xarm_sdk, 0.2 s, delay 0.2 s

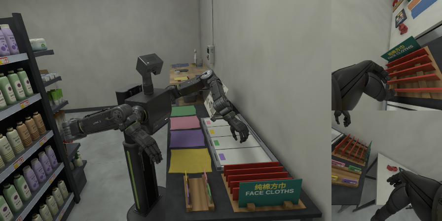R 358 -442 317, 0 0 -100, 100 0 0, 81, tips 13 -10 103, 18 89 104, 3 90 105, -11 90 102, -24 88 86. L 607 -21 217, 12 13 -98, -89 44 -5, 21, tips 13 -22 105, 18 -56 105, 3 -56 105, -10 -57 102, -23 -58 92. Base. Camera 820 -987 782, -52 77 -37, 85 52 -10
right.set_servo_cartesian([358.3, -441.7, 316.6, -179.9, -0.1, 90.0])
right.set_gripper_position(850)
right.move_thumb(12.5, -10.3, 103.3)
right.move_index(17.8, 89.0, 104.3)
right.move_middle(3.3, 89.6, 105.3)
right.move_ring(-10.6, 89.9, 102.2)
right.move_little(-23.7, 87.8, 85.8)
left.set_servo_cartesian([607.0, -20.7, 216.9, -177.1, 9.9, -116.0])
left.set_gripper_position(227)
left.move_thumb(12.8, -22.0, 104.5)
left.move_index(17.6, -55.6, 105.4)
left.move_middle(3.4, -56.4, 105.2)
left.move_ring(-10.5, -57.0, 102.3)
left.move_little(-23.3, -58.4, 91.6)
base.move(0.0, 0.0, 0.0)

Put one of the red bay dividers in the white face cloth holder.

right.set_servo_cartesian([358.1, -442.0, 316.6, -179.9, 0.0, 90.0])
left.set_servo_cartesian([631.6, -12.1, 168.9, -177.0, 14.8, -129.7])
left.set_gripper_position(42)
left.move_thumb(14.3, -36.7, 100.1)
left.move_index(17.6, -48.0, 103.4)
left.move_middle(3.4, -51.8, 103.7)
left.move_ring(-10.5, -56.4, 102.3)
left.move_little(-23.3, -57.4, 91.5)
base.move(-0.1, -0.2, 0.0)
